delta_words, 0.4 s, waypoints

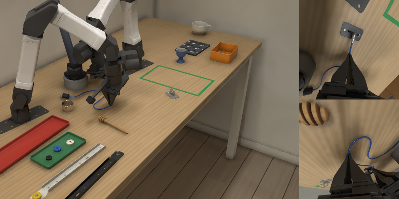R -133 738 1222, 3 92 39, -89 -15 42, 2. L -148 724 1394, 23 97 -1, 90 -21 -38, 2. Camera 756, 1 51 86, 100 -2 0

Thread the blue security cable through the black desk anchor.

R right 8 up 1 away 14 ccw 2 close 2 L right 9 down 2 away 15 tipright 1 close 2
